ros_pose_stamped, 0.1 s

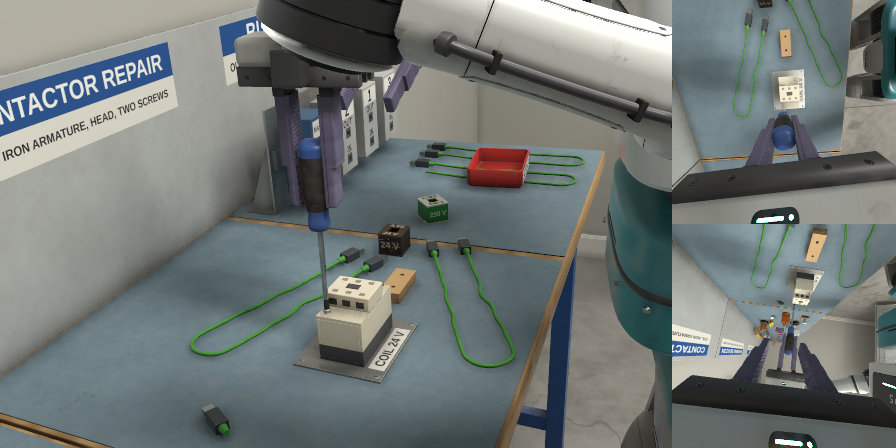R 431 -146 260, 17 89 -43, -98 19 0, 55. L 442 65 211, 0 0 -100, -100 10 0, 29. Base. Camera 218 734 478, 27 -88 -40, -96 -26 -7
right_pose: {position: {x: 0.4312, y: -0.1455, z: 0.2596}, orientation: {x: -0.537, y: 0.652, z: 0.341, w: 0.413}}
right_gripper: {position: 0.0548}
left_pose: {position: {x: 0.4424, y: 0.0647, z: 0.2106}, orientation: {x: -0.672, y: 0.740, z: 0.001, w: 0.001}}
left_gripper: {position: 0.0288}
base: {forward: 0.0000, left: 0.0000, turn_left: 0.000}

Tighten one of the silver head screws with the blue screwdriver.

right_pose: {position: {x: 0.4313, y: -0.1453, z: 0.2596}, orientation: {x: -0.537, y: 0.652, z: 0.341, w: 0.413}}
left_pose: {position: {x: 0.4428, y: 0.0641, z: 0.2096}, orientation: {x: -0.470, y: 0.883, z: 0.001, w: 0.002}}
left_gripper: {position: 0.0000}
